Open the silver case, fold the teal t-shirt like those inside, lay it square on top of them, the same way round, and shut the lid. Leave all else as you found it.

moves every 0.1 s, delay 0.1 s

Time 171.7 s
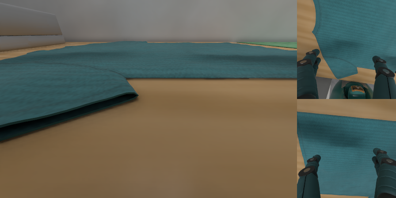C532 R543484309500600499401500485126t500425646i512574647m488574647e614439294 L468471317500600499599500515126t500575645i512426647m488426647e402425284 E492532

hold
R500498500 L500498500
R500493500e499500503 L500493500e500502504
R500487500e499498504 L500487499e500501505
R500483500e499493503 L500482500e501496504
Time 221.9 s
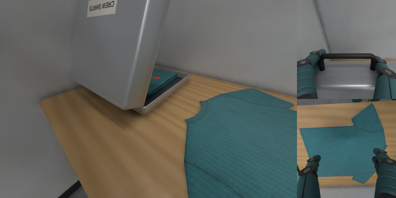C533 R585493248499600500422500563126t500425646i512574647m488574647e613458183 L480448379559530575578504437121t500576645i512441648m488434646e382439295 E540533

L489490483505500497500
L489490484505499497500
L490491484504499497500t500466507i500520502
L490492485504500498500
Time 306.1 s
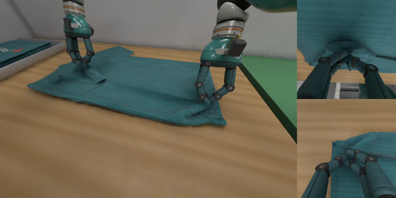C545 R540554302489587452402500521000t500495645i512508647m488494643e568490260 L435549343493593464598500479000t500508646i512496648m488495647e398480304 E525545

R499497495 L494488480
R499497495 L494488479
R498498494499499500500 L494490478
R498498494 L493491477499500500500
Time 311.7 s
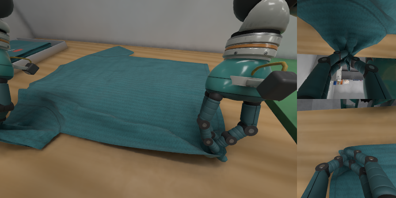C545 R532553272489587451402499521000t500495645i512508647m488494643e591494248 L420549278487579440598500479000t500508646i512496648m488495647e371465281 E525545

R501495505 L502490510
R501495505 L502490511
R502495506 L503489512e503494504
R502495507 L503489514501500500500
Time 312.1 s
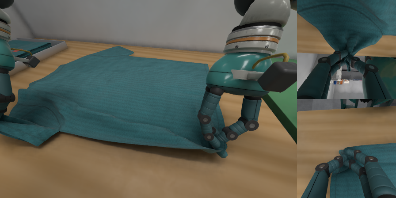C545 R533551274489587451402499521000t500495645i512508647m488494643e590492249 L421545282487579440598500479000t500508646i512496648m488495647e372464283 E525545

R502496507500500499500 L503489515
R502496507 L503490516
R502497508 L504492518501499500500
R503498509 L504494519
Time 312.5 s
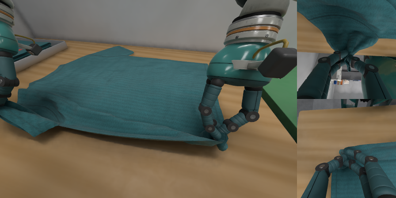C545 R534549277490587451402500521000t500495645i512508647m488494643e589491251 L422540289487580441598500479000t500508646i512496648m488495647e374463285 E525545

R503498510 L504495520
R503499510 L505495521
R503499510 L505496522
R503499510 L505496523501500500500
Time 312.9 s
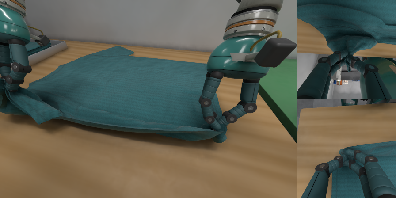C545 R535548282490587451402500521000t500495645i512508647m488494643e587490252 L424537299488580441598500480000t500508646i512496648m488495647e377466289 E525545

R503499511 L505497523
R503499511 L505498524
R502500511 L505500523501500500500
R503501511 L505501523
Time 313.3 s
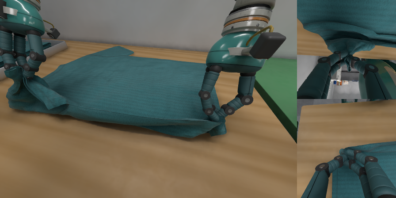C545 R536548287490587451402500521000t500495645i512508647m488494643e584489254 L426537310488581442598500480000t500508646i512496648m488495647e381470293 E525545

R503503510 L505504522
R503504510 L505507522501500500500
R503505510 L504510521
R502504509 L504512520
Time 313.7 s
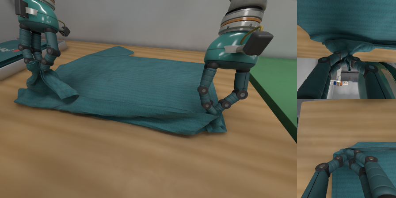C545 R537549291490587451402500521000t500495645i512508647m488494643e580489256 L428539318488581443598500480000t500508646i512496648m488495647e387474298 E525545

R502504508 L504513519501500500500
R502504508 L504512518
R502505508 L504511517
R502505508 L504511515e515503508
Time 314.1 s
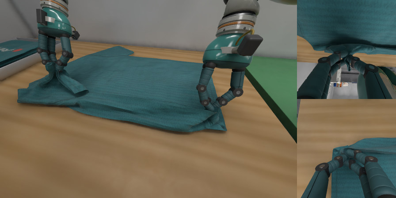C545 R538551295490587451402500521000t500495645i512508647m488494643e577489258 L429544326488582443598500480000t500508646i512496648m488495647e393479302 E525545

R503505507 L503512514e515499509
R502505506 L503511513
R501506505 L503512511
R501504505 L502510511
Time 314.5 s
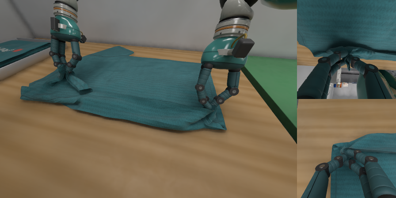C545 R539553298489587451402500521000t500495645i512508647m488494643e574489259 L431549333488582443598500480000t500508646i512496648m488495647e399480305 E525545

R501504504 L502510509
R501505503 L502509507
R501503502 L501505504
hold
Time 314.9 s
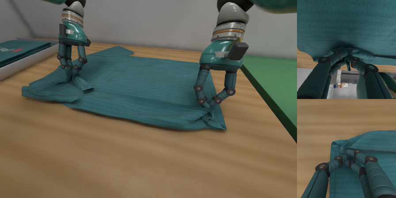C545 R539555299489587451402500521000t500495645i512508647m488494643e572490259 L432553336488582444598500480000t500508646i512496648m488495647e403483306 E525545

hold
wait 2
L500501500
R500501500 L500503500
hold
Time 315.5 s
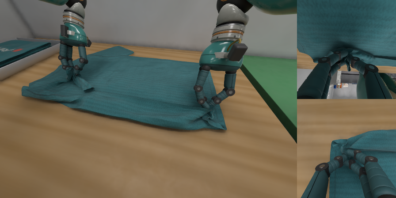C545 R539555299490587452402500521000t500495645i512508647m488494643e572490259 L432553336488582444598500480000t500508646i512496648m488495647e403483307 E525545

R500501500
hold
hold
R501501502 L500501504
R501502505 L501502508
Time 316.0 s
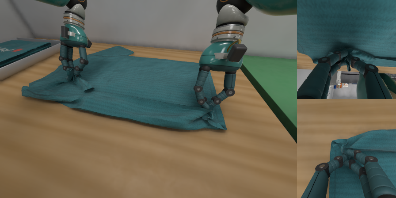C545 R539555300490587452402500521000t500495645i512508647m488494643e571490260 L432554337488582444598500480000t500508646i512496648m488495647e404483307 E525545

R501502508 L501504511500501500500
R501502508 L501504512
R501502507 L501504511
R501502506 L502503509
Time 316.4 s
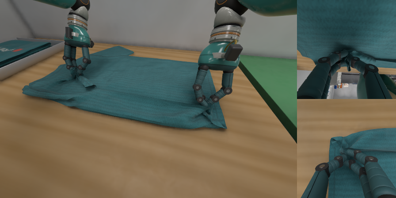C545 R540556303489587451402500521000t500495645i512508647m488494643e566490261 L432555341488582444598500479000t500508646i512496648m488495647e410485309 E525545

R501501503
hold
hold
hold
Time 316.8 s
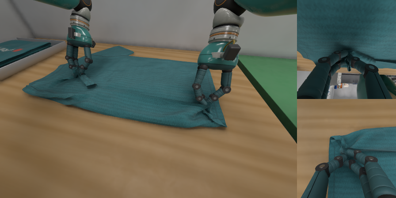C545 R540557304490587452402500521000t500495645i512508647m488494643e565489262 L432556343488582444598500479000t500508646i512496648m488495647e412486309 E525545

R501500500499500500500
R502500500t500505496i500495497m500506501 Lt500492495i500505496m500506496
R502500500t500487500i500511500m500518503 Lt500510499i500487499m500488499
R503500500t500476501i500523500m500531504 Lt500523499i500475499m500478499
R503500499t500475502i500525501m500536505 Lt500526500i500472500m500475500
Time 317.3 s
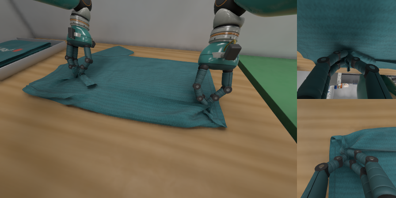C545 R541557304490586451402500521008t500485645i512516646m488506645e564489262 L432556343488582444598500479013t500517645i512486646m488487646e412486309 E525545

R503500499t500480501i500518500m500527502 Li500480500m500479500
R502500499t500490500i500508500 Lt500508500m500489500
R502500500 Lt500502500i500497500
R502500500
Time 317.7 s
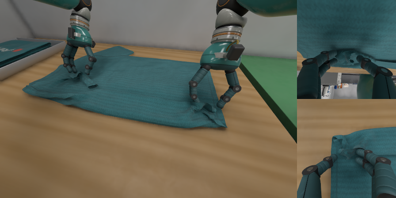C545 R542557303490586451402500521048t500467646i512533647m488532647e565490261 L432556343488582444598500479050t500535645i512467647m488468647e412486309 E525545

R503500499
R503500499
R502500499
R502500500
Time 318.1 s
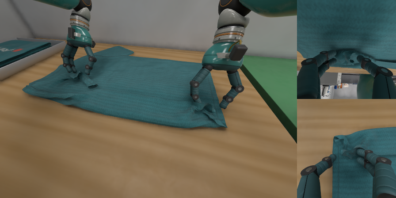C545 R543557303490586451402500521050t500466646i512533647m488533647e566490261 L432556343488582444598500479050t500535645i512467647m488467647e412486309 E525545

R503500500
R503500499
R502500499
hold
